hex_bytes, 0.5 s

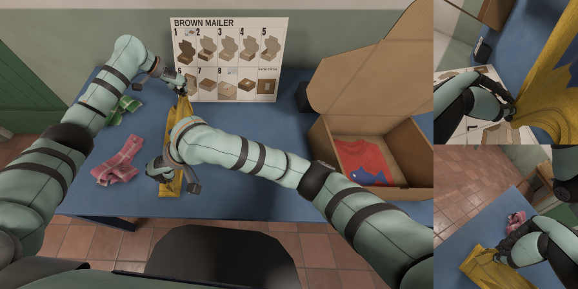R -140 455 174, 0 100 0, -100 0 3, 0, tips 13 32 105, 18 43 106, 3 41 105. L -136 456 505, 1 97 25, -100 0 4, 0, tips 13 -38 104, 19 -48 105, 4 -30 100. Base. Head 6 52. Camera 566, -1 85 53, 100 1 0

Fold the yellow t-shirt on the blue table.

7F165F929800800800FE780080080080080080080080080084F66F92A800800800FFF800800800800800800800800800800800800800800
